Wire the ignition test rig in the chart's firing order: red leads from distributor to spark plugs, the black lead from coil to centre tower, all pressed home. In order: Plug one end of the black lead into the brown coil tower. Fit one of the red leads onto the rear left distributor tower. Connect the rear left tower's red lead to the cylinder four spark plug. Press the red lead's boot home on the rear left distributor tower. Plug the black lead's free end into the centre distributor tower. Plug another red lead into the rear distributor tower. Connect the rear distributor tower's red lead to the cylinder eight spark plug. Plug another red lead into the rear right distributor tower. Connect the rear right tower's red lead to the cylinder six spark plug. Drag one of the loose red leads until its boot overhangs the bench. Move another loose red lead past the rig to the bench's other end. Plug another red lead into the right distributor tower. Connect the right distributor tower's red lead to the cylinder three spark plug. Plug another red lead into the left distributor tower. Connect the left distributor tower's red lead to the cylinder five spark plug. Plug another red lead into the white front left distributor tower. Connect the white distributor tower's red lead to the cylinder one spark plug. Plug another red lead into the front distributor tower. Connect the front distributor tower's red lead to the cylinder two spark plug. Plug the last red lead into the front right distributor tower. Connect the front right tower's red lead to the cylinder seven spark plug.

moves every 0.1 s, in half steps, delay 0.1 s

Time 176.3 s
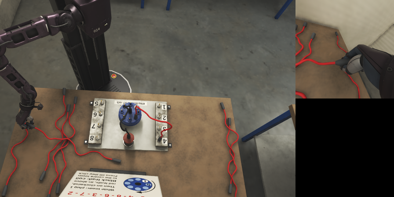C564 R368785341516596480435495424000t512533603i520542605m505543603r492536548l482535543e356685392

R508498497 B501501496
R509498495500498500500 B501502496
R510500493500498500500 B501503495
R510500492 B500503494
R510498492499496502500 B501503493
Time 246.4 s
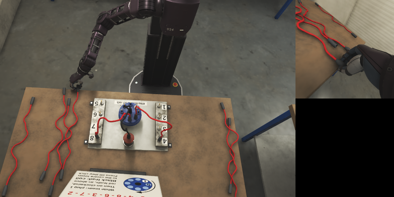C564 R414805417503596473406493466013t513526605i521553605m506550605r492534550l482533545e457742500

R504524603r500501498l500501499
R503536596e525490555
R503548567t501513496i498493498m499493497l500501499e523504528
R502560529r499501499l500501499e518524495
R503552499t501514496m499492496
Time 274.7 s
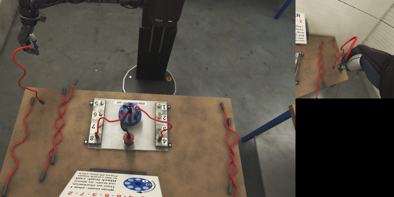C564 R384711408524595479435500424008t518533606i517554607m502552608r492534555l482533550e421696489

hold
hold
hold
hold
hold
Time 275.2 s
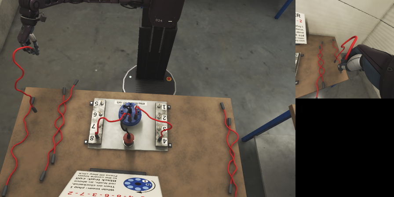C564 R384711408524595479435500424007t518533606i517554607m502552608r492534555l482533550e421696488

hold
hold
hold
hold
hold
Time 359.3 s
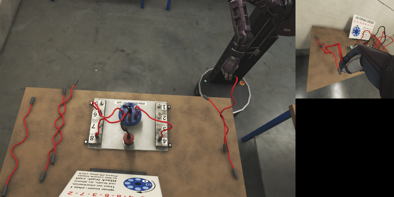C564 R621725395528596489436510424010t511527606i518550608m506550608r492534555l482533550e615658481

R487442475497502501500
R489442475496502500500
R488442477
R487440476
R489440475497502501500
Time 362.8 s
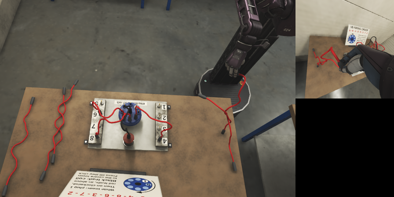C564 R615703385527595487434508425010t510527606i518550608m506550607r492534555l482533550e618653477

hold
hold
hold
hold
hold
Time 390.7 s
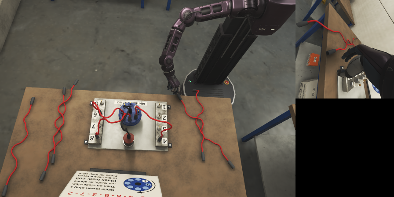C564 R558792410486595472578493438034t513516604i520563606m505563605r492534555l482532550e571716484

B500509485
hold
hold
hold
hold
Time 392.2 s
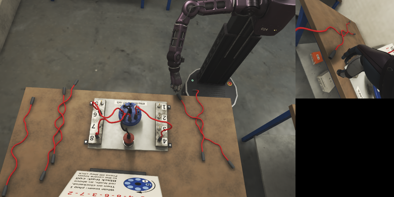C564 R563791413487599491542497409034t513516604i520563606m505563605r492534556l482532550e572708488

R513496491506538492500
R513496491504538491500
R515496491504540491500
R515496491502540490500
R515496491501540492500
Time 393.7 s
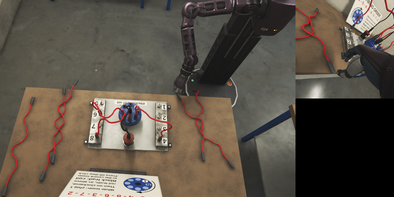C564 R571789407506600495446499416034t513516604i520563606m505563605r492534555l482532550e573710486

R511510496492538494500
R508512497489536495500e509532500
R506516501488536497500e511534500
R504516500488538497500
R505518502486538496500
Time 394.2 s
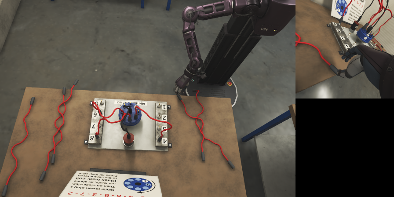C564 R573791406507599484422496438034t513516604i520563606m505563605r492534555l482532550e575718487

R505516502486534496500
R505512502490524498500
R502506501496512500500
R500504500
R500504500500502500500
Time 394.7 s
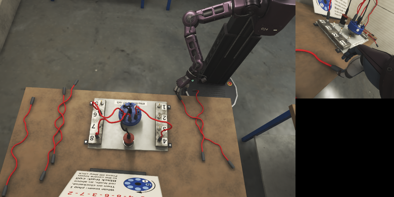C564 R574794406505596474409493459034t513516604i520563606m505563605r492534555l482532550e578727488

hold
hold
hold
R502520496
R502540495
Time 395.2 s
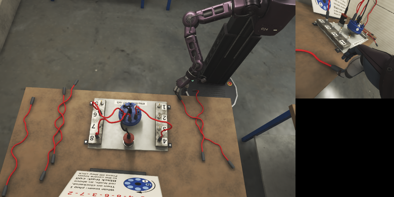C564 R574795406505596474409494460034t513516604i520563606m505563605r492534555l482532550e578727488

R502546496499498502500
R501538498
R502530501
R502524501500500500500
R502514501
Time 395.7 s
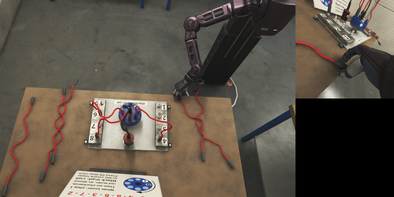C564 R574805405504596474409493459034t513516604i520563606m505563605r492534555l482532550e582734487

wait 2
R503500499
hold
Rt500504500i500494500m500495500
hold
Rt500504500i500494500m500495500
Rt500504500i500494500m500495500
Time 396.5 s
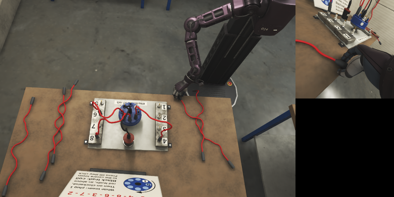C564 R574806405505596474409493459028t513518604i520558606m505559605r492534555l482532550e583735487

Rt500504500i500494500m500495500
Rt500504500i500494500m500495500
Rt499504500i500494500m500495500
Rt499504500i500494500m500495500
Rt499500500i500499499m500495500
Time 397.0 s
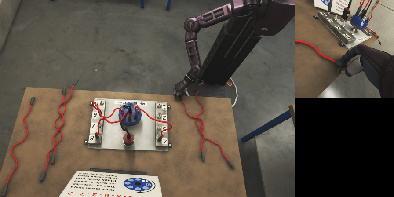C564 R574806405504596474409493459015t513523605i520550606m505552605r492534555l482532550e583735487

Rt500507498i499496498m500498498
Rt501514496i498493497m500495497r500500498l500501498
Rt502520493i498491497m500494496l501500498
R501498513m499493497r500500497l501500498
R501494536t502518494i498490496l501500498
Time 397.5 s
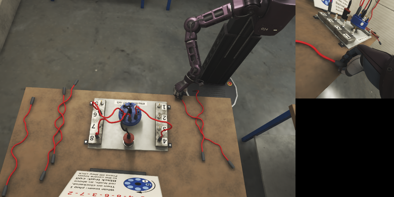C564 R574806406504596474409493459013t513525604i520549606m506551605r492534554l482533548e583735487

R503492561i498489496m499492497r500500498e475456535
R505496581t502514496i498490497m500493497r500500498l500500498
R504504592t502513496i499491497r500500498l500500498
R505514596t502515496r500500498
R504526592t502517495i498490496m500492497r500500498l500501498
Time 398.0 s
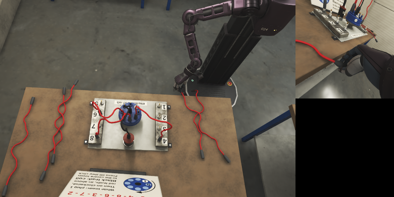C564 R574806423504596474409493459013t513524604i520549606m505551605r492534551l482533545e578724497

R504540583t502518494r500500498
R503550556r500501498
R504556521l500501499e522544514
R503546497t501515495i499491497m499494497
R503526493t501512496i499492497m499495497r499501499
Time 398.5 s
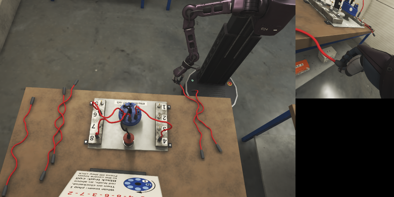C564 R574817437505596474409493459012t513525604i520549606m506550605r492534548l482534543e581729503

hold
hold
Rt501514496i499494498m500495498r500501499
hold
hold
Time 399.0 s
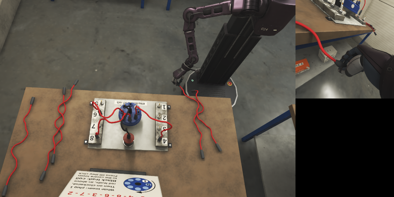C564 R575819437504596474409493459013t513524604i520548605m505550605r491536547l482535543e581730503

R499500497
hold
hold
hold
hold
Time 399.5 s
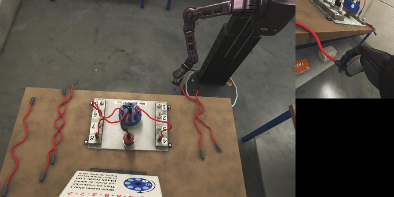C564 R574819436504596474409493459013t513524604i521548605m506551605r491536547l482535543e581730503

hold
Rt502512497
Rt501505499i499497499m500498499
Rt500499500i500501500m500501500
Rt500498500i500503500m500503500
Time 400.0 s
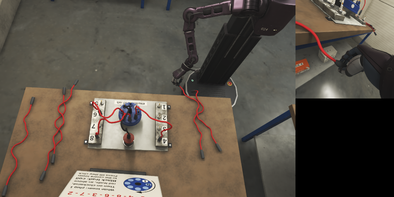C564 R574819436504596474409493459014t513523604i520548605m506551605r491536547l482535543e581730503

Rt500496500i500505500m500505500
Rt500490500i500514500m500511500r500499502l500499502
Rt500494500i500512500r500498505l500499504
Rt500498500r500500504
Rt500501500i499502500r500500502
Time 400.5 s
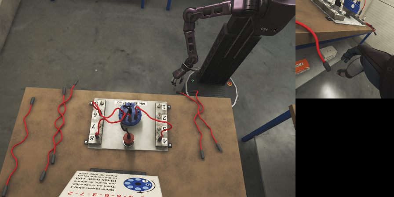C564 R574819436504596474409493459033t512515604i521561606m506561605r492535549l482534545e581730503

Rr500500502l500500501
R500498500l500500501
R500478504l500500501
R498450510r500500502l500500501
R492436512508496497500l500500501
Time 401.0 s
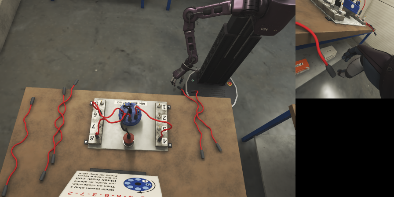C564 R574816437504596474409493459034t513516604i520563606m506563605r492534553l482534548e579726503

R483440512520492494500r500500502l500500501
R475456511533488491500
R468472512538488489500l501500501
R464486508539486487500r500499501
R462496502537486486500
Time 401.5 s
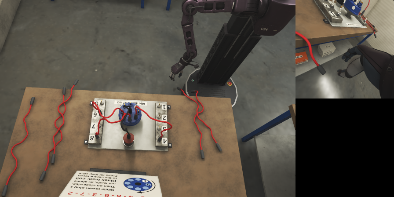C564 R569806441511599492412506453034t513516604i520563606m506563605r492534555l482534549e572707493

R464508492535484485500l500499501
R470518484533484484500
R477526479534482483500
R480530476535482481500
R492534474533480480500
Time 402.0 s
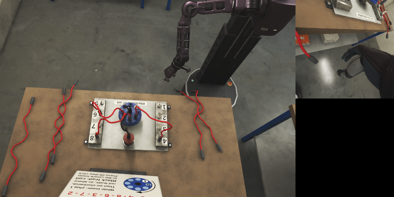C564 R560809439523593527422535448034t513516604i520563606m506563605r492533556l482533550e575718490

R504540476531480479500
R511532481523484484500
R509518489513490491500
R505508498
R501504503
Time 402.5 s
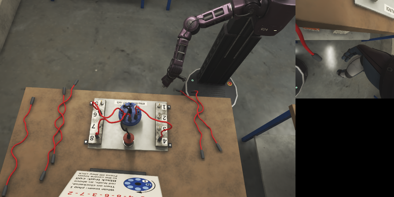C564 R561816435531582548435555448034t513516604i520563606m506563605r492533556l482533550e581731481

hold
hold
hold
hold
hold
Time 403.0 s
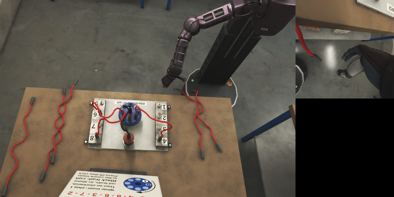C564 R560816435531582548435555448034t513516604i520563606m506563605r492533556l482533550e581731481

R504498502
hold
hold
hold
hold
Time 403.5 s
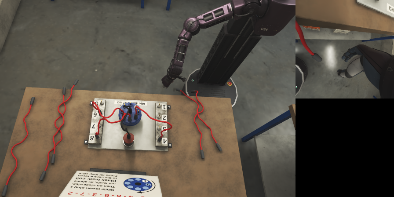C564 R561816435531582548435555448034t513516604i520563606m506563605r492533556l482533550e581731481

R528502497491496509500
R553506493481494518500
R566514490474492523500
R560522488472492523500
R551532484474492519500
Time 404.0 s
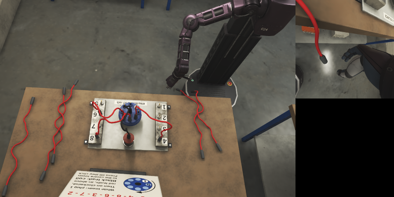C564 R569818434518591538431539439034t513516604i520563606m506563605r492533556l482533550e580731488

R546536481477494516500
R539532482486496511500
R531526485
R518516490
R509508495
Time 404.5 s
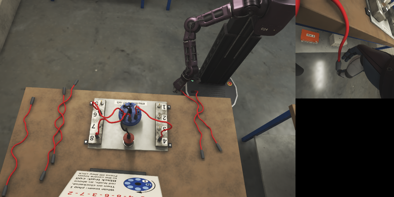C564 R579826429508596526431524432034t513516604i520563606m506563605r492533556l482533550e585739489

R503502499
R500502500
hold
hold
hold
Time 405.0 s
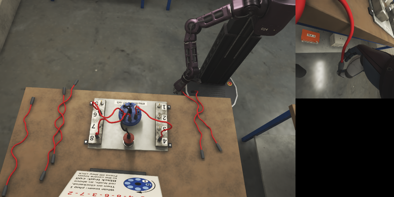C564 R579827429508596526431524432034t513516604i520563606m506563605r492533556l482533550e585739489

R504506502504500502500
R503510503507500503500
R504510502
R502504501
R502502501
R500502500
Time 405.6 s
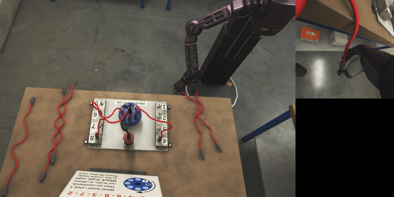C564 R579829430506595529430525433034t513516604i520563606m506563605r492533556l482533550e587741488

R500502500
hold
hold
R500502500
R501504498
hold
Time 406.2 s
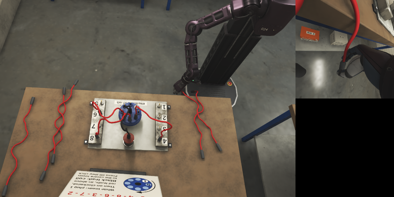C564 R579830430506595529430525433034t513516604i520563606m506563605r492533556l482533550e587741487

R503500499502500501500
hold
hold
Rt501507500i498494500m498494500
R500500500t502517500i499492501m497492502
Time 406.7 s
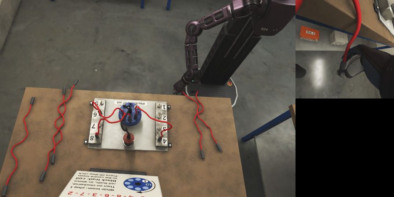C564 R579830429506595530430526433032t513517605i519562606m505562605r492533556l482533550e587742487

Rt501515500i499492501m498492502
Ri500492500m499491500
Rt500506500i499490499m500488498
Rt500508499i499490499m501487497
Rt500514496i499490498m501488496
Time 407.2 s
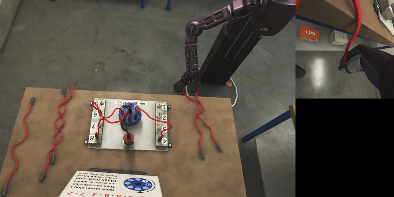C564 R578830429506595530430526433012t514527606i518551607m502552607r492533556l482533550e587742487

Rt499518494i499487496
Rt498519494
Rt497520493i499489496
Rt496522492
hold
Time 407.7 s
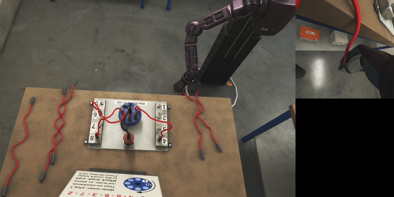C564 R578830429506595530430526433010t513527606i518549607m502551608r492533556l482533550e587742487

hold
hold
hold
hold
R502470501
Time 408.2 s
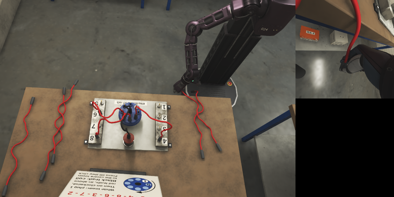C564 R578830429506595530430526433010t509528606i518548606m502552608r492533556l482533550e587742487

R502440501
R502412501496500498500
R500398500493498497500e451412515
R498388499487496494500e447386511
R496380498484496493500
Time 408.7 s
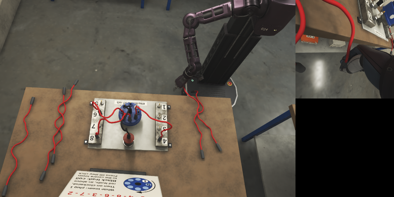C564 R578812429507596527431524431009t508529605i518547606m502553608r492533556l482533550e580730490

R494378495482494492500
R491380487480494491500
R485386476479492488500
R475390467479492488500t502509497
R459398455479494488500t504513496
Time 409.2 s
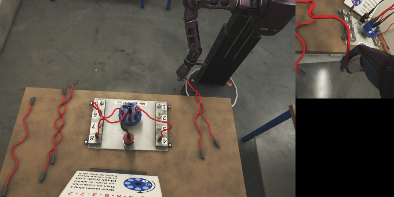C564 R575781425514599509437516424009t508528605i518547606m502553608r492533556l482533550e573683481

R447408447479494488500t505517494
R438424439479494488500t507523491
R433436430476494489500t507526489
R428442426476494489500t508530487
R423446428478492490500
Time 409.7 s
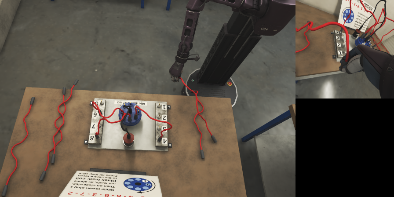C564 R561764410523597493442508419008t512530605i518548606m502553608r492533556l482533550e577669475

R413450439478492490500
R405458457480494491500
R397472495482494492500
R401486525484496493500t495491503
R435496532489498495500
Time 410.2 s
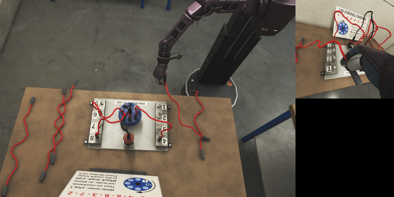C564 R536754401532592479448499415000t517542601i518549606m503541604r492533556l482533550e578677461

R475498517
hold
hold
hold
R501498503
